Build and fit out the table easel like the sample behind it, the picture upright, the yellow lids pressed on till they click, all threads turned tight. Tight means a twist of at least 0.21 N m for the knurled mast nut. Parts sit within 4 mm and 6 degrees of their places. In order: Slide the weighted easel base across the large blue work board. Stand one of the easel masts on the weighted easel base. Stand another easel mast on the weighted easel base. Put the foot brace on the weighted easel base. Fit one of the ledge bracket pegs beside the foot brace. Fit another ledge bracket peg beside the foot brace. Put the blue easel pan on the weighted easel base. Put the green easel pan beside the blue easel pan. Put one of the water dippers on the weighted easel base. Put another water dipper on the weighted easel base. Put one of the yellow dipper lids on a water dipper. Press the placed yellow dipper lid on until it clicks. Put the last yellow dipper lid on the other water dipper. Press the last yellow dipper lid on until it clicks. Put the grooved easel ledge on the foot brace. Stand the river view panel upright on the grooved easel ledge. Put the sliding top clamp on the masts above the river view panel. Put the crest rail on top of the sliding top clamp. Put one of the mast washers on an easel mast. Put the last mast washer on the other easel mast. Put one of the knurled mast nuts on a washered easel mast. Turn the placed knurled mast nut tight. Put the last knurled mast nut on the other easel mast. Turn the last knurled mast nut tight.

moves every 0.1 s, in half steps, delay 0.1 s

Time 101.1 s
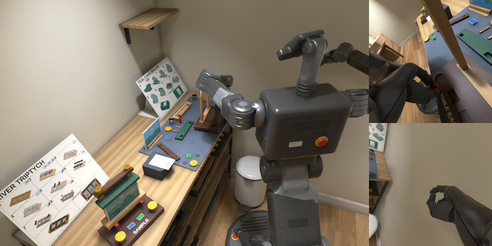C537 R668672584493597525472474592000t532578595i528610621m506540564r490538559l478537555e736659501 L539736576500600500534500594015t522462624i521436627m504427625r490460566l478461560e520654538

hold
hold
L498506499500498500500
L500514500
L501516498
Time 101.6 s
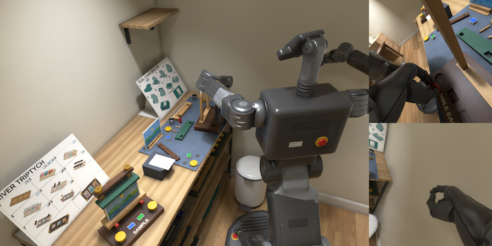C537 R668672584493597525472474592000t532578595i528610621m506540564r490538559l478537555e736659501 L540737576500600500534500594015t522462624i521436627m504427625r490460566l478461560e520654538

L498510499
L493504501
L487502501
L481502503
L479502504
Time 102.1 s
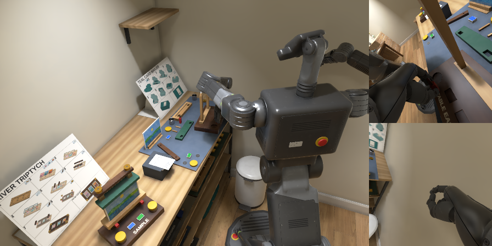C537 R668672584493597525472474592000t532578595i528610621m506540564r490538559l478537555e736659501 L538739577500600500533500594015t522462624i521436627m504427625r490460566l478461560e521656538

L481506505e490526493
L483510504e486550492
L488514503501502498500e480578481
L484512502500500500500e486592477
L483508499e491566481
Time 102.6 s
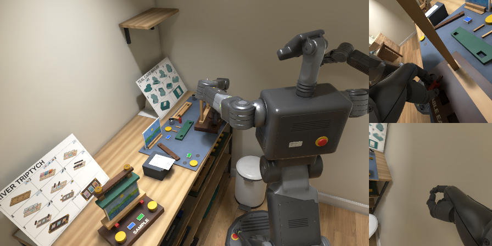C537 R668672584493597525472474592000t532578595i528610621m506540564r490538559l478537555e736659501 L535742578501600500534499594015t522462624i521436627m504427625r490460566l478461560e518665536

Le499528493
L498498499
hold
hold
L499498497
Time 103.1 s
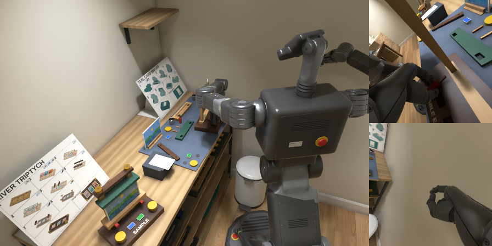C537 R668672584493597525472474592000t532578595i528610621m506540564r490538559l478537555e736659501 L533743578500600500533500594015t522462624i521436627m504427625r490460566l478461560e517674534

Lt499501500i500503499
Li500501500
Lt501500500i500499500
Lt501500500i500498500m500498500
Lt500501500i500498500m500497500
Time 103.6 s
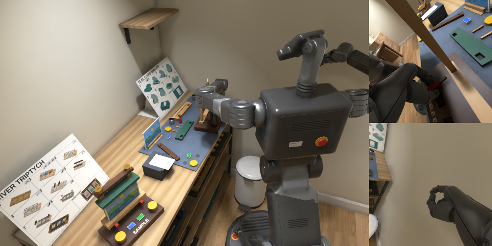C537 R668672584493597525472474592000t532578595i528610621m506540564r490538559l478537555e736659501 L533743578500600500533500594017t522463625i521436627m504427625r490460566l478461560e517674534

Lt500502500i499497500m500497500
Lt499505500i500495500m500497500
Lt496508500i501497499m501499500
Lt495507500i502500499m502501500
Lt495505500m502503500
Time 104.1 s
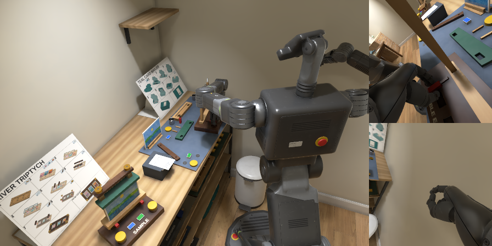C537 R668672584493597525472474592000t532578595i528610621m506540564r490538559l478537555e736659501 L533742578500600500533500594028t520470625i522431626m505423625r490460566l478461560e517674534

Lt496502499i501502499m501504500
Lm500504500
L501498498502500501500i501501500m500504500
L500498496504500510500t499501500m500504500e502488505
L497498492509500521500m500504500
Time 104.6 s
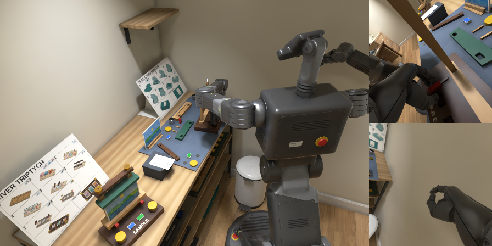C537 R668672584493597525472474592000t532578595i528610621m506540564r490538559l478537555e736659501 L533742578499600501533500594027t515473624i523433625m506429625r490460566l478461560e517674534

L497498492507500520500m500503500e502484505
hold
hold
L498498499
hold
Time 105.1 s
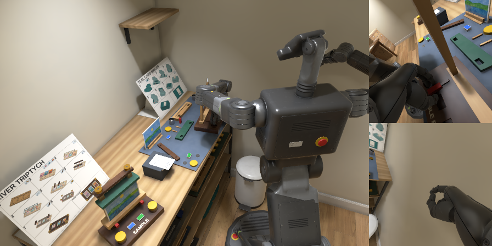C537 R668672584493597525472474592000t532578595i528610621m506540564r490538559l478537555e736659501 L532742578489599504533500594025t515473624i524433626m506433625r490460566l478461560e517671535

L496498498500498500500
L494498498500494500500
L492498499500492500500e500494500
Le500492500
hold
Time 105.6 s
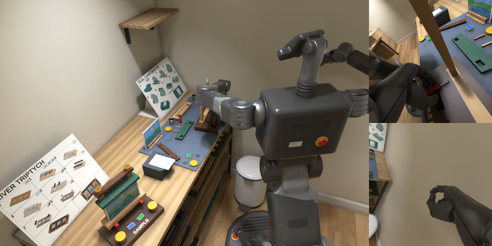C537 R668672584493597525472474592000t532578595i528610621m506540564r490538559l478537555e736659501 L531742578488599503530500595025t515473624i524433626m506433625r490460566l478461560e517671535

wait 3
Lt500496500i500506500m500505500
hold
Li500506500m500505500
Lt500497500i500506499m500505500
Lt500497500i500506499m500505500
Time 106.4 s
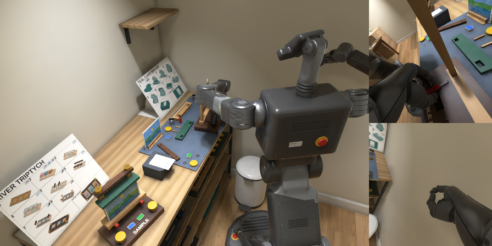C537 R668672584493597525472474592000t532578595i528610621m506540564r490538559l478537555e736659501 L531742578488599504530500595016t515470624i524439626m506438625r490460566l478461560e517670535

Lt500497500i500506500m500505500
Lt500501500i499500500m501500500
Lt501493498i499502499m500503498r500500499l500500499
Lt501485495i498506497m500506497r500500497l501500497
Lt502480493i498509496m499508496
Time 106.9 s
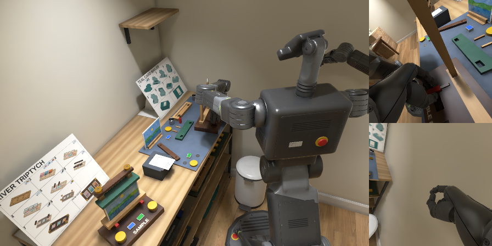C537 R668672583493597525472474592000t532578595i528610621m506540564r490538559l478537555e736659501 L531742578488599504530500595012t515469624i524443625m507442625r490460566l478461560e517670535

Lm499508496r500500497l501499497
Li499510496m499509496r500500497l501500497
Ll500500498
Lr500500497l500500498
hold
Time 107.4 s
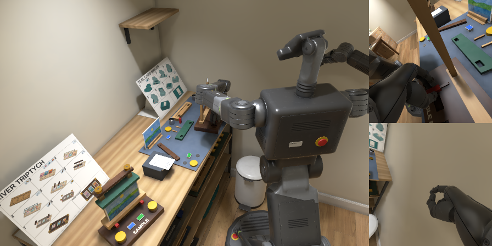C537 R668672584493597525472474592000t532578595i528610621m506540564r490538559l478537555e736659501 L531742578488599504530500595009t515467624i524443625m506442625r491460561l479460555e517670535

Lr499500497l500499498
L497486497501504503500e496484500
L496474494504508506500e488468502
L494470489506512511500r500499498l500499498e486458503
L492476483506514516500e488460502
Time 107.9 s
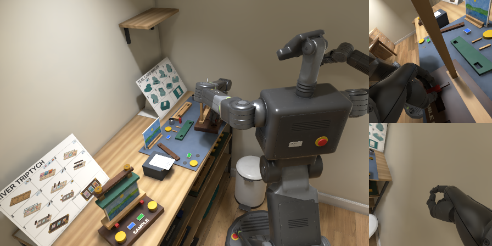C537 R668672584493597525472474592000t532578595i528610621m506540564r490538559l478537555e736659501 L531739577486599506533499594009t515467624i524444625m506442625r490460558l478459553e516667535

L490484483506518518500e493470501
L490490483507520520500r500498499
L491498485507518518500
L491500485506516516500
L492500488503512512500
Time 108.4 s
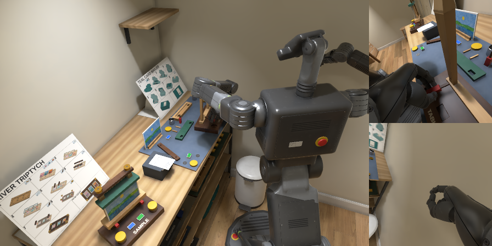C537 R668672584493597525472474592000t532578595i528610621m506540564r490538559l478537555e736659501 L529737574472595515547500588009t515467624i524444625m506442625r490458556l478459551e513661535

L494500489502510510500e505488504
L496500494501506507500
hold
L499498497
hold
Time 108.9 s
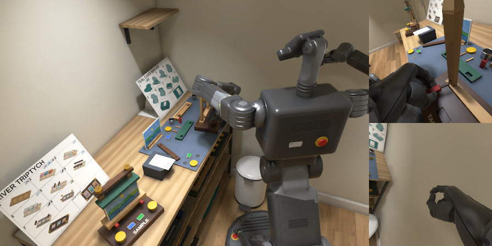C537 R668672584493597525472474592000t532578595i528610621m506540564r490538559l478537555e736659501 L528737573467593518552502585009t515467624i524444625m506442625r490458556l478459551e514659535

hold
L494498500502498501500
L491498501
L487498501501498503500
L487500501
L489500500
L493502497
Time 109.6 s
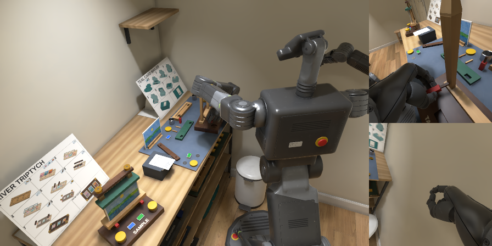C537 R668672584493597525472474592000t532578595i528610621m506540564r490538559l478537555e736659501 L526737573466592518551502586009t515467624i524444625m506442625r490458556l478459551e513659535

L493504495499498497500
L493504495498496495500
L496496500495484485500
L497488507493474475500
L498484514491468470500
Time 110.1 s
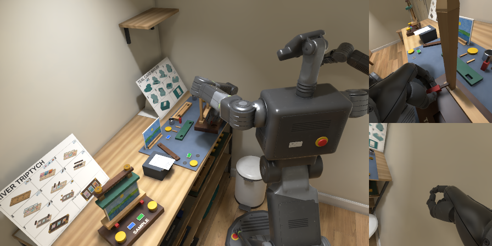C537 R668672584493597525472474592000t532578595i528610621m506540564r490538559l478537555e736659501 L525738573469594515548502588009t515467624i524444625m506442625r490458556l478459551e512660534

L496484514488470471500
L495486511491478479500
L497490507497488488500
L497494503
hold
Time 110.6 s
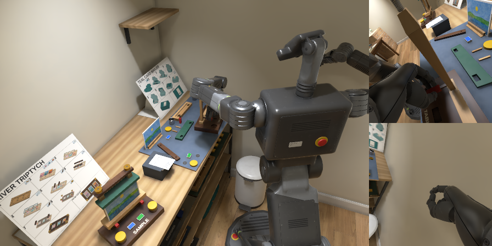C537 R668672584493597525472474592000t532578595i528610621m506540564r490538559l478537555e736659501 L525735576486599503528501596009t515467624i524444625m506442625r490458556l478459551e512661534

L498498499500500500500
hold
hold
L499498497
L496498498
L488498502
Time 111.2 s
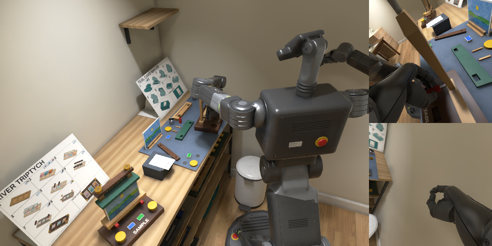C537 R668672584493597525472474592000t532578595i528610621m506540564r490538559l478537555e736659501 L525735576487599503528501596009t515467624i524444625m506442625r490458556l478459551e512661534

L481498503
L479498504
L481498503
L486498503
L488498502
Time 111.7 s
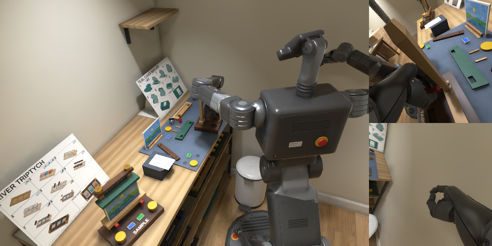C537 R668672584493597525472474592000t532578595i528610621m506540564r490538559l478537555e736659501 L521735577487599503528501596009t515467624i524444625m506442625r490458556l478459551e511661534

L491498501
hold
Lt504482494i497510496m500508497
hold
hold
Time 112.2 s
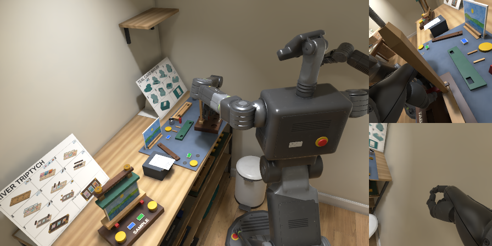C537 R669672583493597525472474592000t532578595i528610621m506540564r490538559l478537555e736659501 L520735578487599503528501596009t515467624i524444625m506442625r490458556l478459551e511661534

Lt502491497i499505498m500504498
Lt499500500i501500500m499500500
L496498498t500501500i501499500m500499500
Lt500501500i500498500m500498500
Lt501501500i500498500m500498500
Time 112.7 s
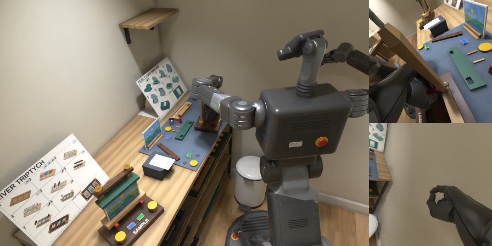C537 R668672584493597525472474592000t532578595i528610621m506540564r490538559l478537555e736659501 L520735578487599503528501596012t514469624i524442625m506441625r490458556l478459551e511661534

Lt501502500i500497500m500497500
Lt501505500i500493500m500494500r500500503l500500502
Lt500503500r500501504l500501503
Lr500502507l501502506
hold
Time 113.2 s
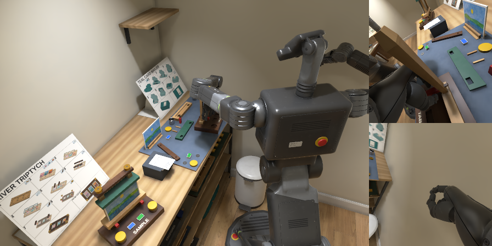C537 R668672584493597525472474592000t532578595i528610621m506540564r490538559l478537555e736659501 L520735578487599503528501596023t515473624i524435625m506435625r490458559l478459553e511661534

Li500499500m500499500r500500504l500500503
Lr500500502l500500502
Lr500500502l500500502
hold
Lr500500502
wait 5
Rt500498502
Rt499484516i499499501m499498512
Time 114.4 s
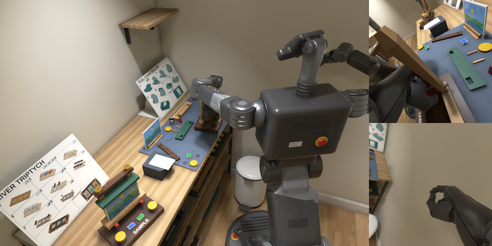C537 R668672584493597525472474592000t532578595i528610621m506540564r490538559l478537555e736659501 L520735578487599503528501596024t515473624i524434625m506434625r490459566l478460559e511661534

Rt494458529i497498502m499510540r500500502l501501501
Rt489432528i496494504m500541557r500501504
Rt487433514i496496503m501564545r500502506l501501504
Rt488450500i498498501m501555519
Rt492473495m501530502r500501503
